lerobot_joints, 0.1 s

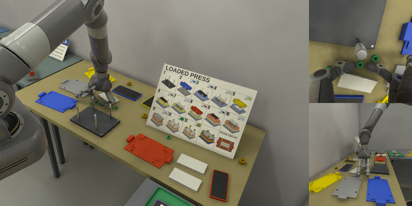R joints -13 63 22 88 -37 39 -74, 574 304 8, -3 8 -100, -34 94 8, 28, tips 0 -27 158, 30 125 157, 0 25 160, -30 125 157. Torso joints 856. Base. Camera 0 -615 794, 59 55 -58, 72 -69 7
{"j1.pos": -12.8, "j2.pos": 62.9, "j3.pos": 21.8, "j4.pos": 88.4, "j5.pos": -37.1, "j6.pos": 38.7, "j7.pos": -73.7, "grip.pos": 19, "thumb_x.pos": 0.0, "thumb_y.pos": -26.9, "thumb_z.pos": 158.1, "index_x.pos": 30.3, "index_y.pos": 124.6, "index_z.pos": 156.8, "middle_x.pos": 0.0, "middle_y.pos": 24.6, "middle_z.pos": 160.2, "ring_x.pos": -30.3, "ring_y.pos": 124.6, "ring_z.pos": 156.8, "t1.pos": 855.7, "forward.pos": 0.0, "left.pos": 0.0, "turn_left.pos": 0.0}

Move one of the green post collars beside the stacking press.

{"j1.pos": -12.8, "j2.pos": 62.9, "j3.pos": 21.8, "j4.pos": 88.5, "j5.pos": -37.1, "j6.pos": 38.6, "j7.pos": -73.7, "grip.pos": 15, "thumb_x.pos": 0.0, "thumb_y.pos": -23.9, "thumb_z.pos": 158.1, "index_x.pos": 30.3, "index_y.pos": 125.1, "index_z.pos": 156.7, "middle_x.pos": 0.0, "middle_y.pos": 20.6, "middle_z.pos": 160.2, "ring_x.pos": -30.3, "ring_y.pos": 125.1, "ring_z.pos": 156.7, "t1.pos": 855.7, "forward.pos": 0.0, "left.pos": 0.0, "turn_left.pos": 0.0}
